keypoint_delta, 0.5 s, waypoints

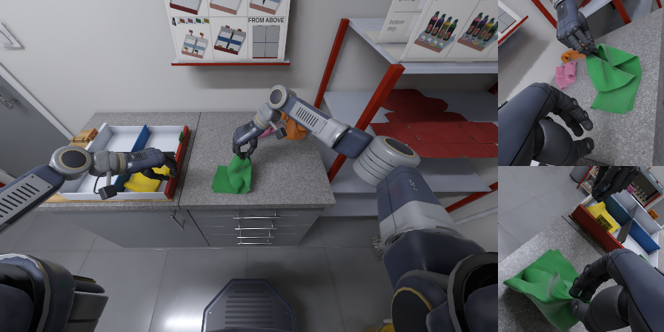R -12 507 444, 0 100 0, -98 0 -17, 0, tips 16 42 122, 24 55 125, 7 54 124, -10 43 56, -22 41 51. L -260 492 344, 21 97 16, -76 26 -59, 7, tips 15 -36 125, 24 -58 125, 6 -58 125, -10 -40 67, -21 -39 59. Base. Head 0 52. Camera 635, 0 79 61, 100 0 0

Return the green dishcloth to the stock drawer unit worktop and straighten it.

R618570505530494513532500509t501510496i498494498m499496498r500500500l501499501 L596527503514496511519488515t500501500i499500501m500500500r500500500l500500500 B500500500
